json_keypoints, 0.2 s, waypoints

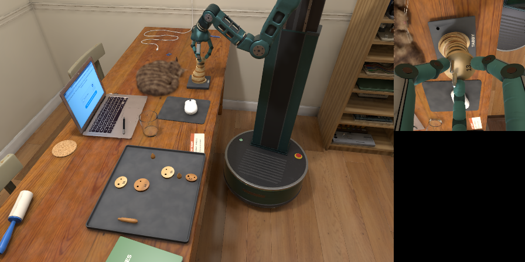R 96 -410 164, 0 0 -100, 33 94 0, 35, tips 0 -25 153, 24 14 153, -22 13 153. Base. Camera 1299 130 827, -67 -32 -67, -41 91 -2
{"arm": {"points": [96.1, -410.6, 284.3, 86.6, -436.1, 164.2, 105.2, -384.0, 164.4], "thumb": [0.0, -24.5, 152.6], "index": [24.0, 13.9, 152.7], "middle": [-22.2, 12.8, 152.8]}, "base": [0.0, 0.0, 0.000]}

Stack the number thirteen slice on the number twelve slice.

{"arm": {"points": [96.0, -410.3, 270.9, 89.1, -429.3, 150.9, 102.7, -391.1, 150.9], "thumb": [0.0, -22.0, 151.1], "index": [19.0, 10.9, 150.2], "middle": [-17.2, 10.3, 150.3]}}
